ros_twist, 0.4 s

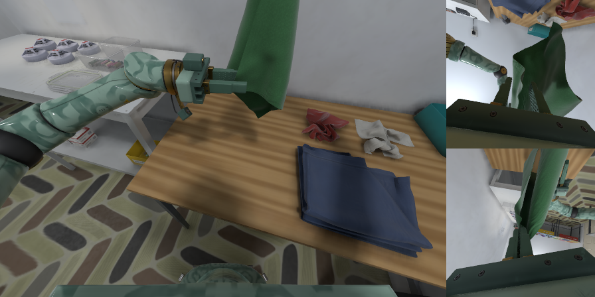R 538 -104 1334, 42 70 -58, -89 19 -42, 2. L 500 -39 1084, -10 -100 0, 100 -10 0, 35. Base. Head 0 52. Camera 195 0 1245, 62 0 -79, 0 -100 0

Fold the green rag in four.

right_twist: {linear: {x: 0.000, y: 0.000, z: 0.000}, angular: {x: 0.00, y: 0.00, z: 0.00}}
right_gripper: {position: 0.001}
left_twist: {linear: {x: 0.000, y: 0.000, z: 0.000}, angular: {x: 0.00, y: 0.00, z: 0.00}}
left_gripper: {position: 0.018}
cmd_vel: {linear: {x: 0.000, y: 0.000}, angular: {z: 0.000}}
head: {pan: 0.00, tilt: 0.00}
